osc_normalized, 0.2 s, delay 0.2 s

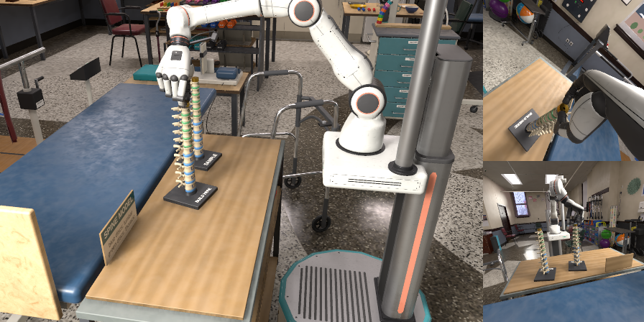R 664 105 372, -1 0 -100, -6 100 0, 10, tips 25 44 154, 25 86 156, 9 64 89, -14 60 80, -31 60 72. Base. Camera 254 1429 903, 14 -87 -48, -99 -16 0

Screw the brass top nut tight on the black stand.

[-0.002, -0.002, 0.000, -0.001, 0.001, -0.512, 1.00, 0.000, 0.000, 0.000, 0.000, 0.000, 0.000, 0.000, 0.000, 0.000, 0.000, 0.000, 0.000, 0.000, 0.000, 0.000, 0.000, 0.000, 0.000]
